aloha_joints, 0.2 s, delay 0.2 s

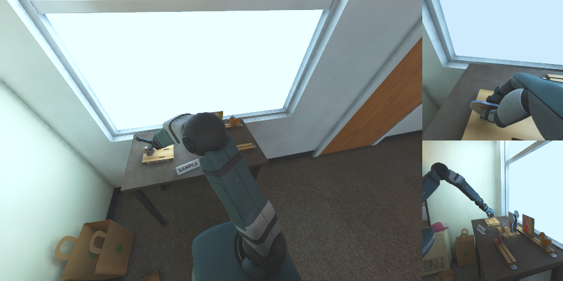R joints -33 35 99 3 59, 598 391 59, -1 60 -80, 97 -18 -15, 1, tips 16 37 124, 23 50 125, 7 55 125. Torso joints 470. Camera 19 156 664, 69 -15 -71, -21 -98 0
[-0.574, 0.608, 1.721, 0.059, 1.022, 0.01, 0.016, 0.037, 0.124, 0.023, 0.050, 0.125, 0.007, 0.055, 0.125, 0.470]

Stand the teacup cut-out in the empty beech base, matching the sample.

[-0.578, 0.613, 1.716, 0.060, 1.032, 0.00, 0.018, 0.044, 0.122, 0.022, 0.045, 0.123, 0.006, 0.053, 0.125, 0.470]
